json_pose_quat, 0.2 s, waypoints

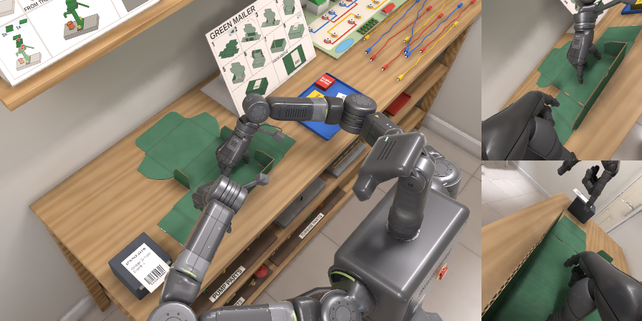R 545 -17 832, 1 0 -100, -2 100 0, 72, tips 15 -13 123, 15 105 123, 6 43 74, -9 40 66, -21 39 60. L 441 158 938, -11 4 -99, -94 32 12, 71, tips 15 12 123, 15 -105 124, 6 -44 74, -10 -40 66, -21 -39 59. Base. Camera -11 593 2018, 39 -45 -81, -74 -67 2
{"right": {"position": [0.545, -0.017, 0.832], "rotation": [0.007, -0.011, 1.000, 0.002], "gripper": 0.072, "thumb": [0.015, -0.013, 0.123], "index": [0.015, 0.105, 0.123], "middle": [0.006, 0.043, 0.074], "ring": [-0.009, 0.040, 0.066], "little": [-0.021, 0.039, 0.060]}, "left": {"position": [0.441, 0.158, 0.938], "rotation": [0.034, 0.582, -0.811, -0.048], "gripper": 0.071, "thumb": [0.015, 0.012, 0.123], "index": [0.015, -0.105, 0.124], "middle": [0.006, -0.044, 0.074], "ring": [-0.010, -0.040, 0.066], "little": [-0.021, -0.039, 0.059]}, "base": [0.000, 0.000, 0.000]}

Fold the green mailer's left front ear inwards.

{"right": {"position": [0.542, -0.019, 0.812], "rotation": [0.000, -0.010, 1.000, 0.003], "gripper": 0.056, "thumb": [0.017, -0.004, 0.125], "index": [0.016, 0.104, 0.124], "little": [-0.021, 0.039, 0.059]}, "left": {"position": [0.430, 0.160, 0.937], "rotation": [0.035, 0.582, -0.811, -0.049], "middle": [0.006, -0.044, 0.075], "ring": [-0.011, -0.040, 0.066], "little": [-0.021, -0.039, 0.060]}}
